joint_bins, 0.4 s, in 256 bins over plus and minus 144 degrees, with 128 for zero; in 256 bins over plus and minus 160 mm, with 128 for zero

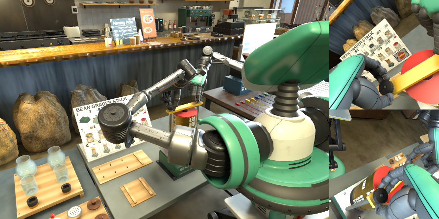R joints 103 17 -76 62 125 -98 -74, 502 -3 364, 0 1 -100, -61 79 1, 25, tips 14 27 124, 24 68 125, 6 65 124, -10 40 62, -21 40 57. L joints 104 54 -73 124 68 -99 76, 469 157 365, 1 1 -100, -98 -20 -1, 25, tips 14 -27 124, 23 -66 125, 6 -67 125, -10 -40 63, -21 -39 56. Torso joints 235. Base. Camera -316 529 790, 82 -35 -45, -39 -92 1

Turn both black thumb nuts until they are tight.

132 142 123 151 115 152 173 25 128 129 127 128 127 127 128 128 128 128 128 126 128 128 126 122 136 133 123 147 148 79 27 128 127 128 128 128 128 128 128 128 128 128 126 128 128 126 128 128 128 128
